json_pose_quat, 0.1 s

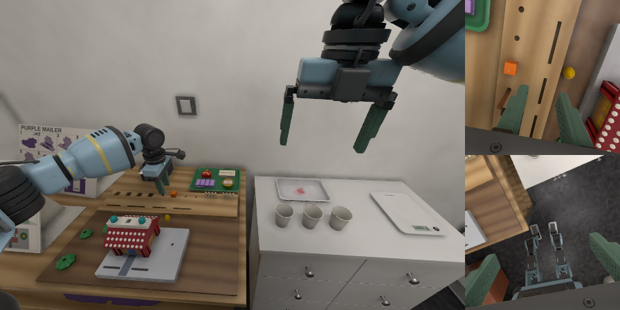R 426 -73 441, 0 0 -100, 0 -100 0, 110. L 554 368 130, 0 -1 -100, -99 -15 0, 35. Base. Camera 141 19 579, 82 18 -54, 21 -98 0
{"right": {"position": [0.426, -0.073, 0.441], "rotation": [0.000, -1.000, 0.001, -0.001], "gripper": 0.110}, "left": {"position": [0.554, 0.368, 0.130], "rotation": [0.005, 0.758, -0.653, 0.002], "gripper": 0.035}, "base": [0.000, 0.000, 0.000]}

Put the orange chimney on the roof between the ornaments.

{"right": {"rotation": [0.000, -1.000, 0.001, 0.000]}, "left": {"position": [0.592, 0.375, 0.099], "rotation": [0.001, 0.757, -0.653, 0.004]}}
